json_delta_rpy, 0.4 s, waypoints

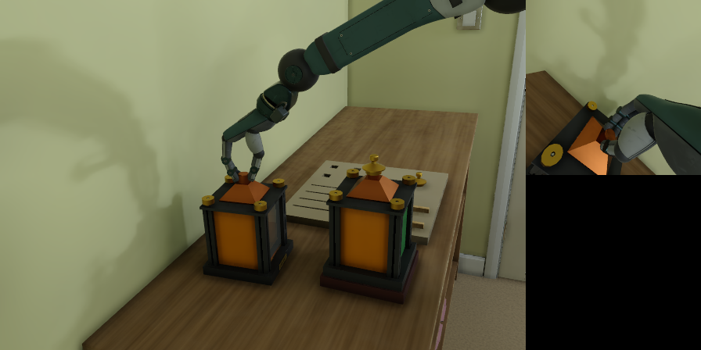R 553 -549 982, 4 2 -100, 60 -80 1, 14, tips 14 31 124, 24 60 125, 6 60 125. Base. Camera 960 258 1353, -45 -81 -38, -86 51 -6

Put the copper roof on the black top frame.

{"arm": {"position": {"x": -0.2, "y": -0.3, "z": -0.3}, "rotation": {"roll": -0.3, "pitch": 0.2, "yaw": 0.3}, "grip": 0.31, "thumb": {"thumb_x": 0.0, "thumb_y": -9.5, "thumb_z": 0.4}, "index": {"index_x": 0.5, "index_y": 11.2, "index_z": 0.3}, "middle": {"middle_x": 0.1, "middle_y": 12.0, "middle_z": 0.4}}}
